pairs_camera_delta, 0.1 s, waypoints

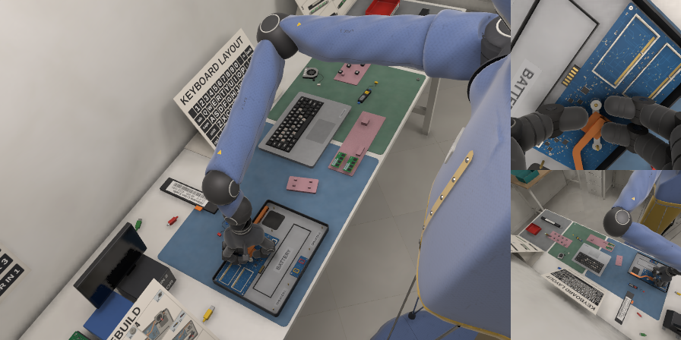R -15 257 1371, 12 59 80, -99 10 7, 14, tips 0 -20 159, 15 18 160, -15 17 160. Base. Camera 1239, -14 -63 -77

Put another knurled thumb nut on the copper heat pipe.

position x=-1 y=-9 z=-10 grip=+4 thumb thumb_x=+0 thumb_y=-2 thumb_z=+0 index index_x=+0 index_y=+2 index_z=+0 middle middle_x=+0 middle_y=+3 middle_z=+1 | base forward=+0 left=+0 turn_left=+0.0
